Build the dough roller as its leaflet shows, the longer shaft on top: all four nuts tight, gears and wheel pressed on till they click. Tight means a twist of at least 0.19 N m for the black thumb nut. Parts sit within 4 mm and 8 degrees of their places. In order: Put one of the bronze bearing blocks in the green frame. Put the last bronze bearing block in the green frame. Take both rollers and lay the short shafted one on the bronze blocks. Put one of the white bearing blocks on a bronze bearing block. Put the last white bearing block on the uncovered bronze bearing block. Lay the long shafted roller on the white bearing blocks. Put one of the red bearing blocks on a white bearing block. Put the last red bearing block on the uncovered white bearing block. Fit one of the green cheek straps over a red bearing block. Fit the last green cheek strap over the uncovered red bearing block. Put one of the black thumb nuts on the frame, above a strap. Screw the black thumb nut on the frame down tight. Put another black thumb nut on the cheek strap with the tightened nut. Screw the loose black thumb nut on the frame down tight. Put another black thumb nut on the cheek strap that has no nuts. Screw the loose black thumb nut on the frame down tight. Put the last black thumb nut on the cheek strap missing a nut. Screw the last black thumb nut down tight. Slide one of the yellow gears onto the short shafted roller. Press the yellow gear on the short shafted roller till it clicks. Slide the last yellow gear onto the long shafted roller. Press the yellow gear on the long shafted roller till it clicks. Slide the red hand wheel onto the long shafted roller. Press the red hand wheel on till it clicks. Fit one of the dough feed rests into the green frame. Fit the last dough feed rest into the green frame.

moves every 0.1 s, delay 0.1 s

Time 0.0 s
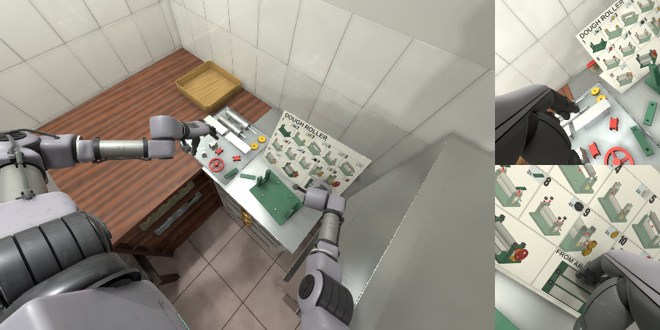C563 R576712321500600500568500573096t515488623i526605624m505606625r484606622l460602603e544626231 L457667358500600500432500427096t515512623i526395624m505394625r484394622l460398603e375590299 E543563

hold
R501496501t500503501i500497501m500496500r500496500l501497501
R502490503499502501500t500507501i499493501m500493500r501493500l501495503
R504480505498503503500t500510501i499490501m500490500r501490500l502493503
R507469508497505504500t500511500i499490500m500489500r501490500l501494503
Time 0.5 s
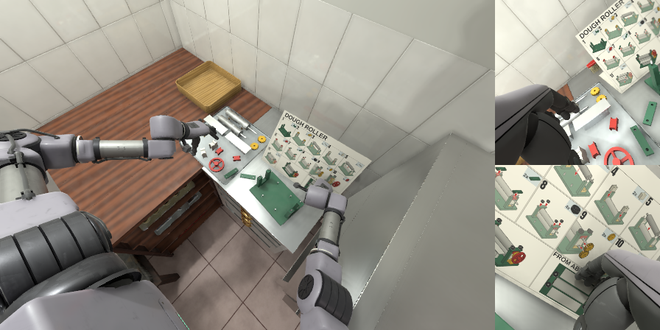C563 R577710322499600499569502572093t515493624i525600626m505601625r484601622l461598605e543627231 L457667358500600500432500427096t515512623i526395624m505394625r484394622l460398603e375590299 E543563

R509462509496506504500t500511500i499490500m500489500r501489500l501495502
R510457511495506505500t500511500i499490500m500489500r501489500l501495502
R510458510495506505500t500511500i499489500m500489500r501489500l502493502
R510460509496506504500t500511500i499490500m500489500r501489500l502491502
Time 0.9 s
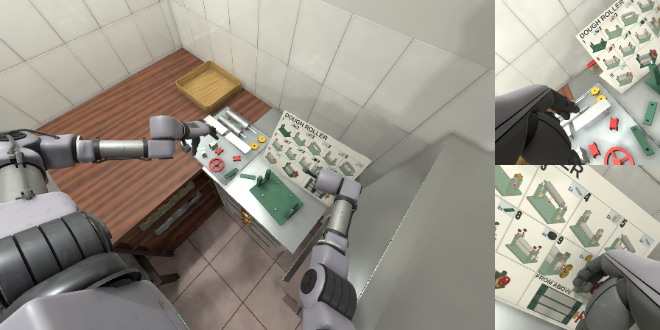C563 R580693326492599494575511565066t515506624i524587626m505587625r486587622l463591608e544623234 L457667358500600500432500427096t515512623i526395624m505394625r484394622l460398603e375590299 E543563

R507468507496505504500t500511500i499490500m500489500r501489500l502490501
R505477506497503503500t500510500i499489500m500489500r501489500l502489500
R503487503t500509500i500495500m500495500r500495500l502489500
Rt500502500i499494500m500495500r500495500l501495500
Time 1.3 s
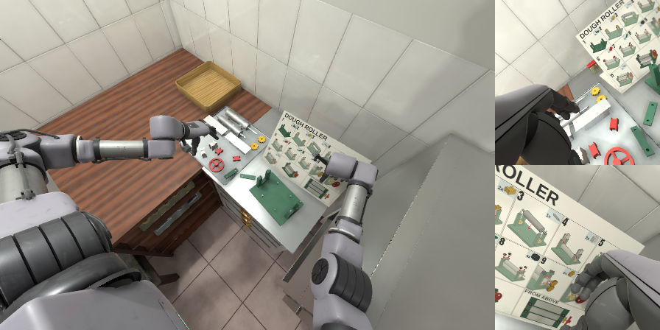C563 R583680328486599490578517560040t515519624i523574626m505574625r487574622l465578609e549614239 L457667358500600500432500427096t515512623i526395624m505394625r484394622l460398603e375590299 E543563

R500500500500501500500t500502500m500497500l501496500
Rt500503499i500496499m500498499l501497500
Rt501515497i499491498m500496499
Rt500502500i500500499m500499500
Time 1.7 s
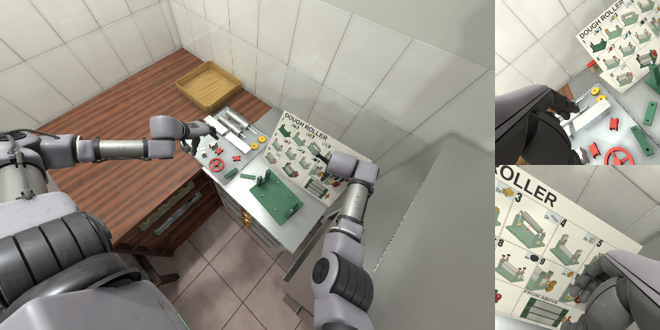C563 R583680328486598490579517559032t515523624i522569625m505570625r487570622l467572609e549614240 L457667358500600500432500427096t515512623i526395624m505394625r484394622l460398603e375590299 E543563

Rt500505499i500498499m500498500 B501503504
Rt499494502i500505501m500501501 B502509515
B504518529
B506528543
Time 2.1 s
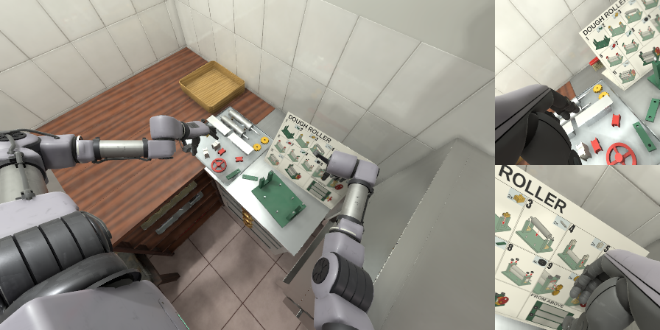C563 R581683331486599490578517560027t515527624i522568625m505569625r487570622l467571610e548616240 L454670359500600500433500426096t515512623i526395624m505394625r484394622l460398603e374592300 E543563

Rt500498500 B508536555
B509542565
B509544570
B509547574
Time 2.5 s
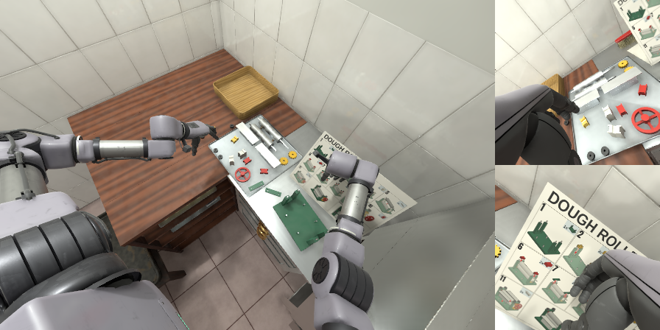C563 R578679336487599489577517561031t515524624i523570625m505570626r487570622l467571610e548612243 L451666363500600500434500425096t515512623i526395624m505394625r484394622l460398603e374589302 E543563

R499500500 B509547574
B509545569
B509541564
B507535556
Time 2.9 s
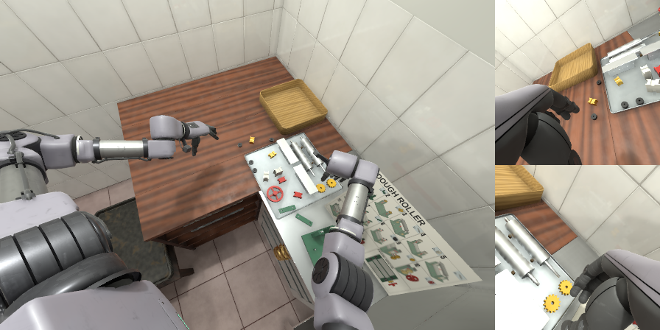C563 R577685333486598489578517561031t515524624i523570625m505570626r487570622l467571610e547618240 L450672361500600500433500426096t515512623i526395624m505394625r484394622l460398603e373594301 E543563

B506527543
B504518529
B502509514
hold
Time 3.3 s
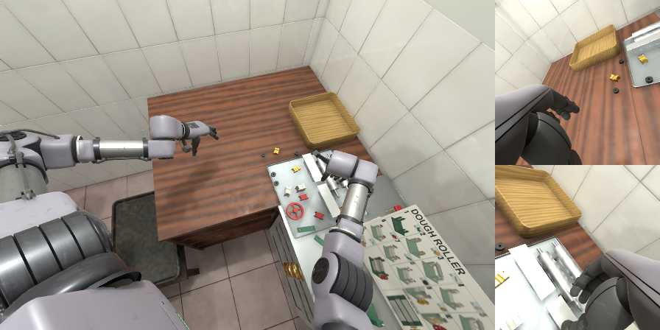C563 R582676332487599489577517561031t515524624i523570625m505570626r487570622l467571610e550610241 L455664359500600500434500425096t515512623i526395624m505394625r484394622l460398603e375586298 E543563

hold
hold
hold
hold
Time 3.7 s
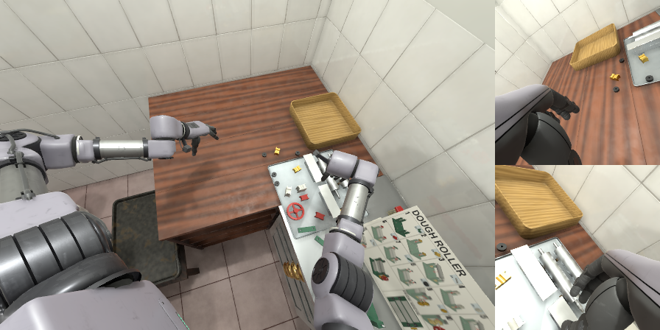C563 R583681329486599490579517559031t515524624i523570625m505570626r487570622l467571610e549615240 L456669359500600500432500427096t515512623i526395624m505394625r484394622l460398603e374591300 E543563

R501500500
R503502498500501499500
R506504496500503498500
R510506493500505496500
R515508490500506494500
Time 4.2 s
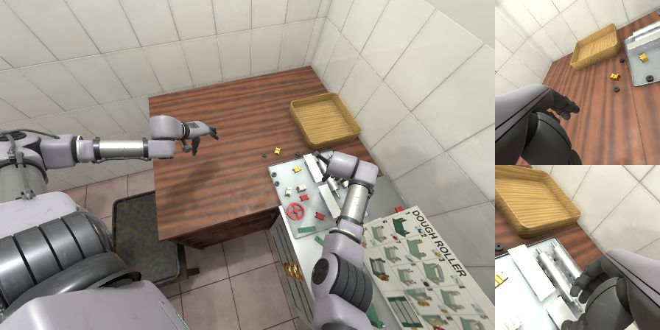C563 R584682328487599490580516558031t515524624i523570625m505570626r487570622l467571610e549616240 L456669359500600500432500427096t515512623i526395624m505394625r484394622l460398603e374591300 E543563

R518511487500507493500
R522512484500509491500
R527513481501511489500
R530512478501512488500
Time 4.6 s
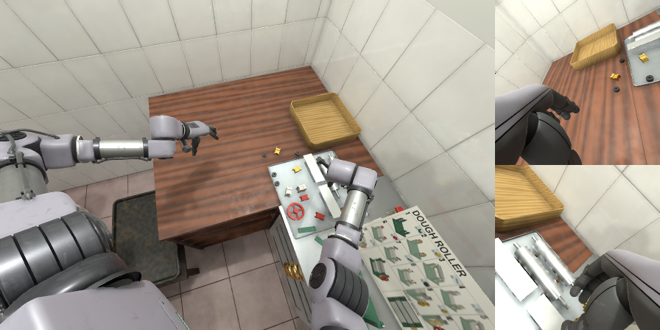C563 R592687323497600491587507549031t515524624i523570625m505570626r487570622l467571610e548620237 L456669359500600500432500427096t515512623i526395624m505394625r484394622l460398603e374591300 E543563

R533512473501513486500
R536511468502513484500
R538511462502514482500
R541509456502515481500
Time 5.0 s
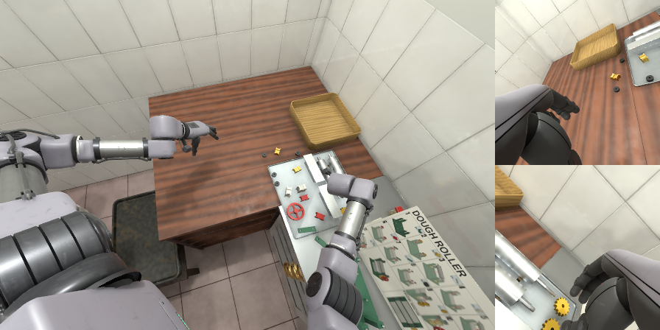C563 R607692312515599492594488531031t515524624i523570625m505570626r487570622l467571610e547626232 L456669359500600500432500427096t515512623i526395624m505394625r484394622l460398603e374591300 E543563

R543505448502516479500
R544500440501516476500
R543495433501516474500
R542488428502515472500
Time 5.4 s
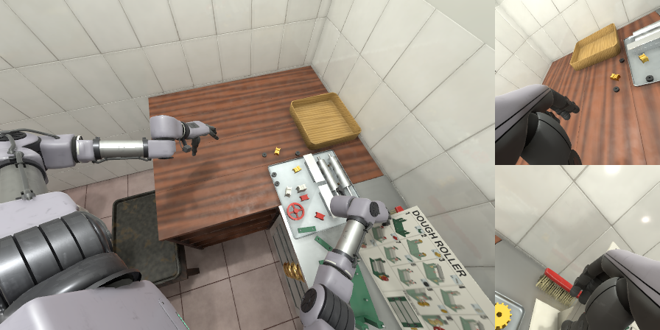C563 R627693289543590489590458509031t515524624i523570625m505570626r487570622l467571610e545635222 L456669359500600500432500427096t515512623i526395624m505394625r484394622l460398603e374591300 E543563

R538479425502513469500
R533469426503511466500
R525460434504506465500
R518450447504498464500
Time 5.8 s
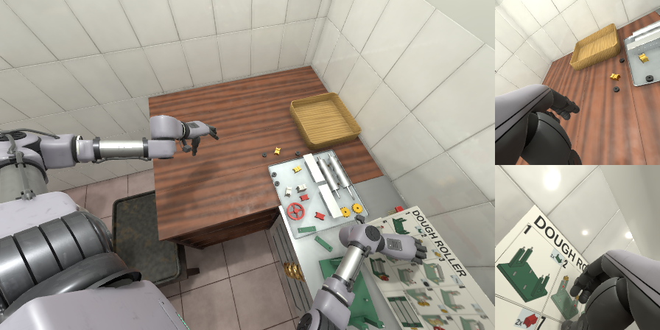C563 R645684258575564481563423491031t515523624i523570625m505570626r487570622l467571610e543644208 L456669359500600500432500427096t515512623i526395624m505394625r484394622l460398603e374591300 E543563

R509445474504486466500
R501447510503472473500
R492459540501464484500
R486472553498462494500
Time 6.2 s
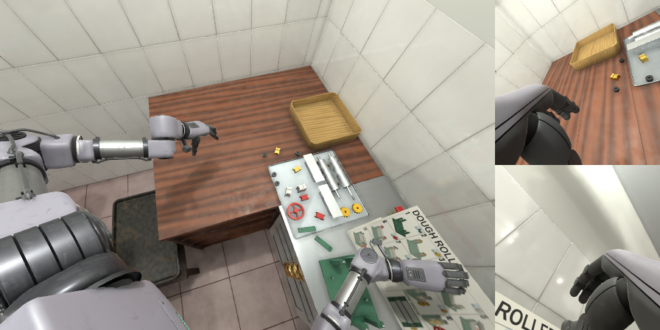C563 R650660248597524503524403492031t515523624i523570625m505570626r487570622l467571610e539650194 L456669359500600500432500427096t515512623i526395624m505394625r484394622l460398603e374591300 E543563

R481485552494464502500
R477494546491468506500
R475501539490471510500
R475508530488475513500
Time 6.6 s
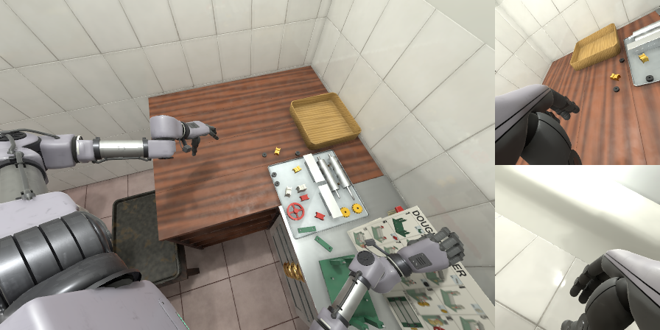C563 R642652271583525550523403512031t515523624i523570625m505570626r487570622l467571610e536651192 L456669359500600500432500427096t515512623i526395624m505394625r484394622l460398603e374591300 E543563

R475512521486480515500
R477516511484485517500
R479517503484490518500
R483518495484495518500
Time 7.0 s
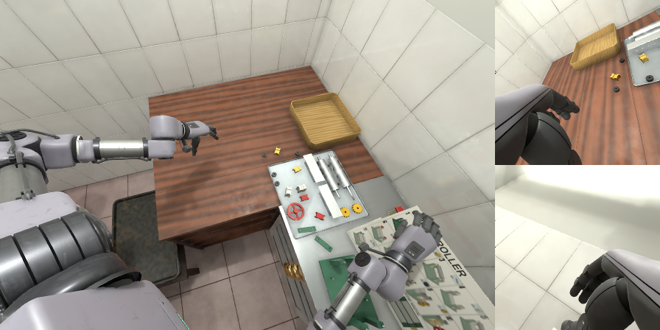C563 R631658281557552563535415539031t515523624i523570625m505570626r487570622l467571610e532652190 L456669359500600500432500427096t515512623i526395624m505394625r484394622l460398603e374591300 E543563

R486518487484499518500
R489518481484503518500
R491516477485506516500
R492513474487508515500
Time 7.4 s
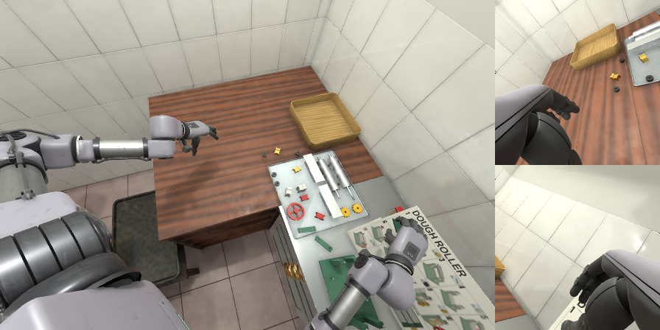C563 R623667275538579548555439557031t515523624i523570625m505570626r487570622l467571610e530653189 L456669359500600500432500427096t515512623i526395624m505394625r484394622l460398603e374591300 E543563

R493510472488511514500
R494508471488512512500
R494506472489513511500
R494504472491513510500
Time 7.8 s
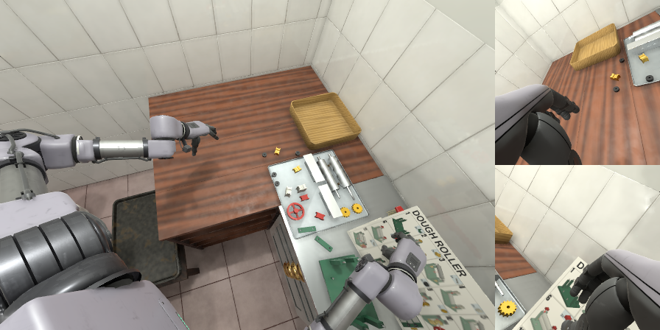C563 R620672263526593528573463557031t515523624i523570625m505570626r487570622l467571610e527653187 L456669359500600500432500427096t515512623i526395624m505394625r484394622l460398603e374591300 E543563

R494502474492513508500
R495501476493512506500
R496500480494510505500
R496500484496509504500
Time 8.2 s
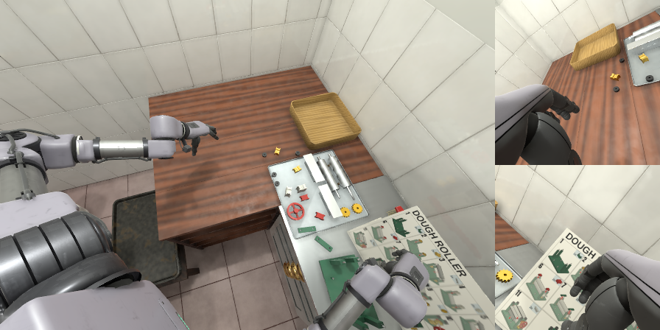C563 R617674252518597514586478546031t515523624i523570625m505570626r487570622l467571610e526653186 L456669359500600500432500427096t515512623i526395624m505394625r484394622l460398603e374591300 E543563

R497499488497507503500
R498499491497505502500
R499499495498503501500
R499500498
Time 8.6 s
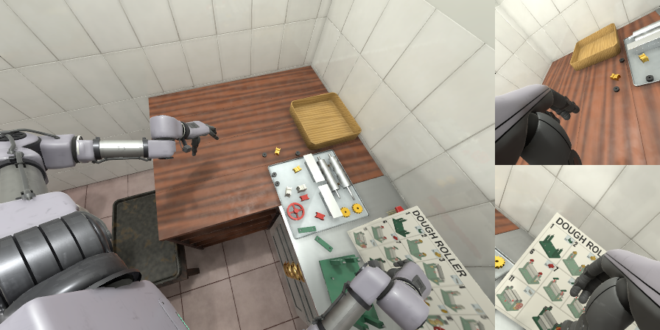C563 R616674244514599505592485535031t515523624i523570625m505570626r487570622l467571610e525653186 L456669359500600500432500427096t515512623i526395624m505394625r484394622l460398603e374591300 E543563

hold
hold
hold
R505506498 L506502493
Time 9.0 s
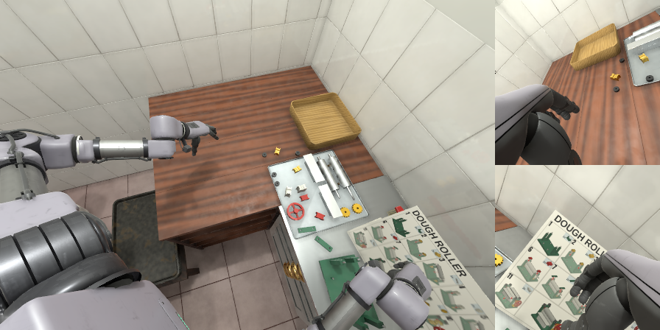C563 R615674244513599505593486534031t515523624i523570625m505570626r487570622l467571610e525653186 L456669359500600500432500427096t515512623i526395624m505394625r484394622l460398603e374591300 E543563

R510512495 L513505485
R517520490 L524510473
R521526488 L530512468
R524531486 L536514461
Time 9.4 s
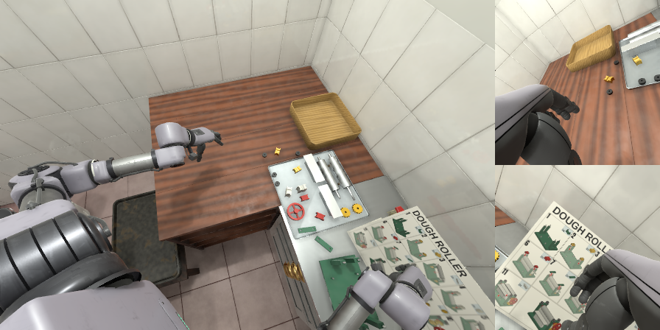C563 R620680241513599505593486535031t515523624i523570625m505570626r487570622l467571610e528654182 L463672351500600500432500427096t515512623i526395624m505394625r484394622l460398603e377611290 E543563

R524530486 L537514459
R519525489 L537514459
R515518492 L538515458
R508510496 L530512466
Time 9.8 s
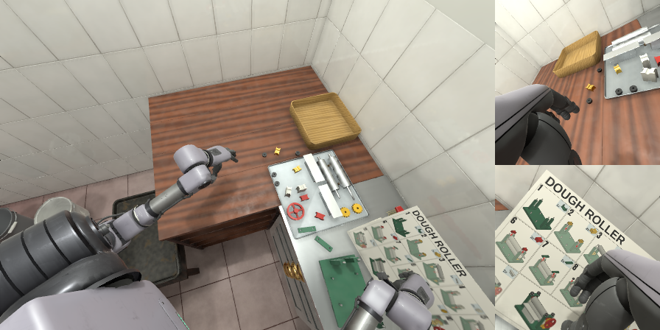C563 R630692236513599504593486535031t515523624i523570625m505570626r487570622l467571610e537653175 L479678334500600500432500427096t515512623i526395624m505394625r484394622l460398603e403645263 E543563

L521509476
L511505488
L504502496
hold
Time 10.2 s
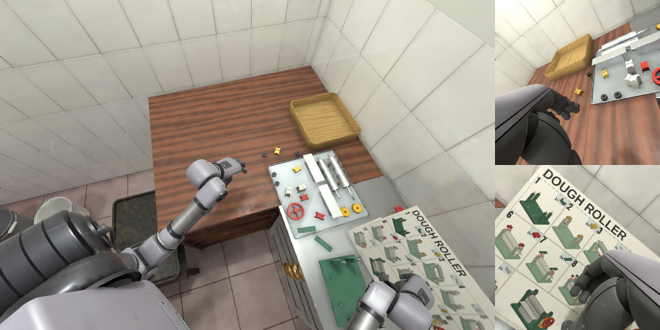C563 R631694235513599505593486535031t515523624i523570625m505570626r487570622l467571610e538653174 L487681325500600500432500427096t515512623i526395624m505394625r484394622l460398603e423653245 E543563

L500500500
hold
R499506500
R498515500
R496529499
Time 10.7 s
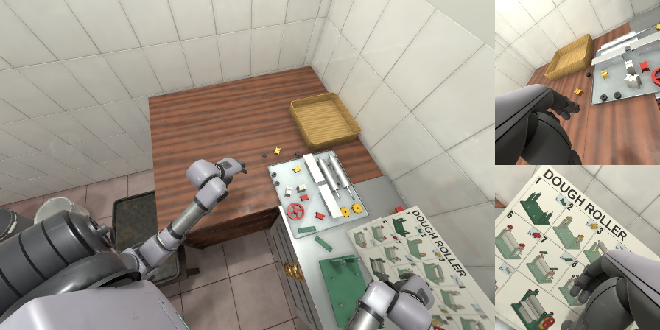C563 R631695235513599505593486535031t515523624i523570625m505570626r487570622l467571610e538653174 L487681325500600500432500427096t515512623i526395624m505394625r484394622l460398603e424653245 E543563

R494543498
R492550498
R492550498
R496542499
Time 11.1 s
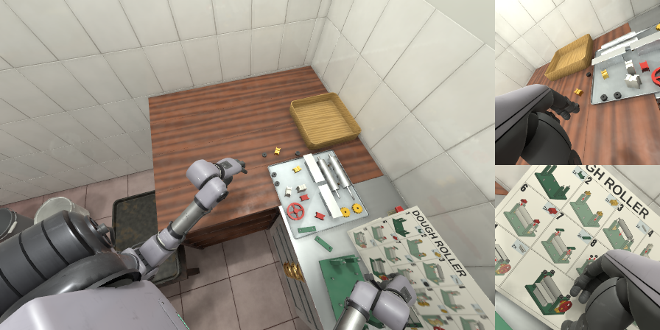C563 R629711234513599505593486535031t515523624i523570625m505570626r487570622l467571610e536653176 L487681325500600500432500427096t515512623i526395624m505394625r484394622l460398603e424653245 E543563

R501531501
R507518503
R512509504
R515503504m500502500
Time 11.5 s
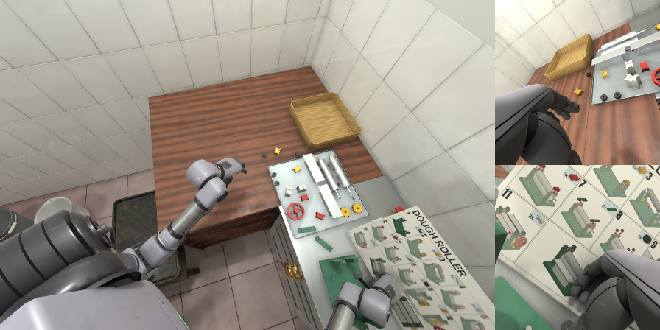C563 R629725235513599505593486535031t515523624i523570625m505569625r487570622l467571610e539652180 L487681325500600500432500427096t515512623i526395624m505394625r484394622l460398603e424653245 E543563

R515500505
R512500504
R509500503m500502500
R505500502
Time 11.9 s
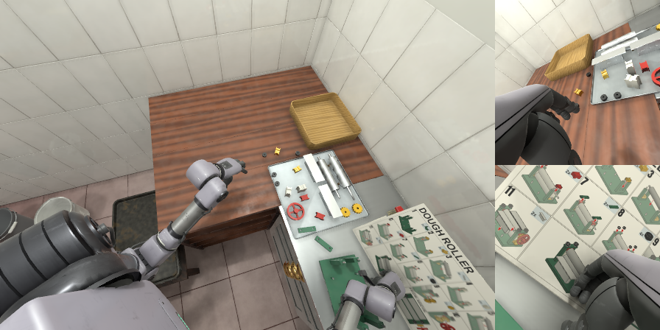C563 R635726237513599505593486535031t515524624i523570625m505569625r487570622l467571610e544651184 L487681325500600500432500427096t515512623i526395624m505394625r484394622l460398603e424653245 E543563

hold
hold
hold
R498495499 L496502506500503500500t500499500i500501500m500501500r500501500
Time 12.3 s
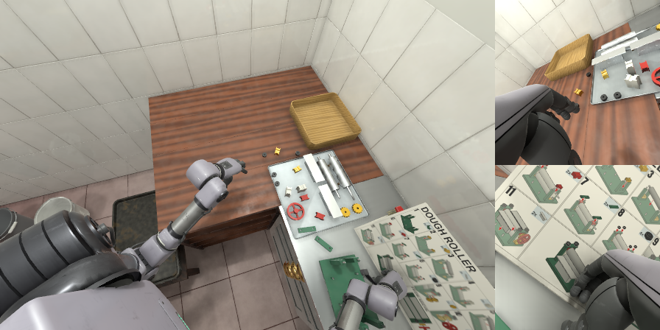C563 R636726237513599505593486535032t515524624i523570625m505570625r487570622l467571610e546650185 L487681325500600500432500427096t515512623i526395624m505394625r484394622l460398603e424653245 E543563

R495490498 L491505513500507500500t500496501i500504501m500504500r500504500l501503502
R487482497500497501500m500499500 L484508523500513500500t500493501i499507501m500508500r501508500l501505503
R479474495499494502500 L480511528500517500500t500491501i499509501m500510500r501510500l502508504
R471467493498491503500 L480510527500516500500t500490500i499510500m500511500r501510500l502508504
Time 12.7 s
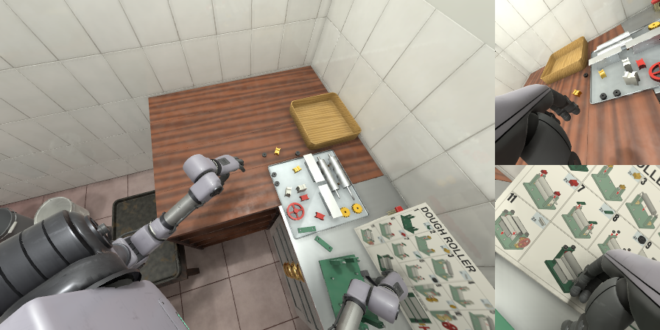C563 R633722236513599505592486536032t515524624i523570625m505571625r487570622l467571610e542652181 L484683330500600500424500435095t515508624i526399625m505398625r484398622l461401605e412650255 E543563

R465462491498489503500 L482508523500514499500t500489500i499510500m500511500r501510500l502509503
R461460490498487503500 L485508521500512499500t500489500i499510500m500511500r501511500l502509502
R460460490498487504500 L484508522500512500500t500489500i499510500m500511500r501511500l502509501
R460459490498486504500 L482510527500515500500t500489500i499511500m500511500r501511500l502509500
